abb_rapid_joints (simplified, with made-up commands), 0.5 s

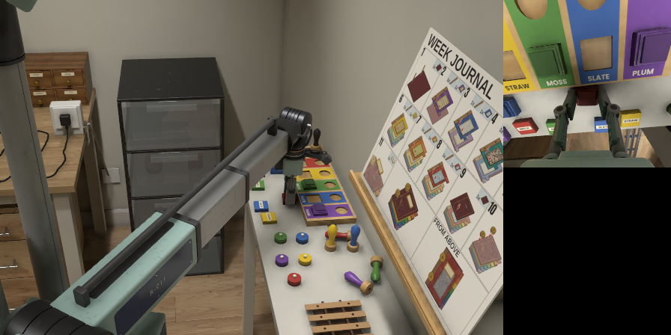R joints -69 92 180 189 0 -91 58, 351 772 873, 0 0 -100, 18 -98 0, 37. Torso joints 588. Base. Camera 401 -551 1788, -10 84 -53, 99 13 3
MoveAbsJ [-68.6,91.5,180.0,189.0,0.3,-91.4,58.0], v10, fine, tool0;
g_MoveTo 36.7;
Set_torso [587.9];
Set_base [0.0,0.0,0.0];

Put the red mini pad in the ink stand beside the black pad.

MoveAbsJ [-69.3,94.5,203.2,212.2,0.2,-94.4,58.7], v200, fine, tool0;
g_MoveTo 27.9;
Set_base [-0.2,-0.1,0.0];
